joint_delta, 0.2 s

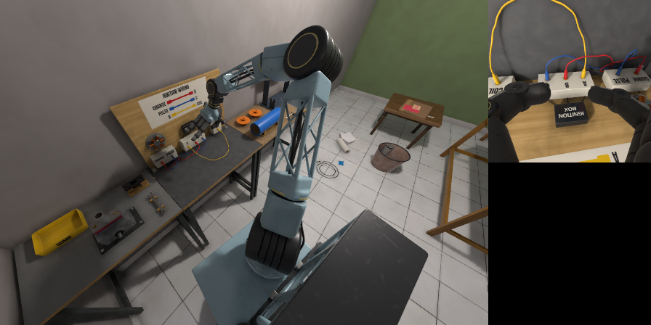R joints 60 40 57 101 -25 43 -95, 754 -170 230, 28 21 -94, -16 97 17, 44, tips 0 -35 158, 30 122 159, 0 33 160, -30 122 159. Torso joints 531. Base. Camera 1 154 830, 52 -41 -75, -62 -78 0

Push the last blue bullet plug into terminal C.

R535438552559435483571501t500500500i500503497m500500500r500503497 B500500500
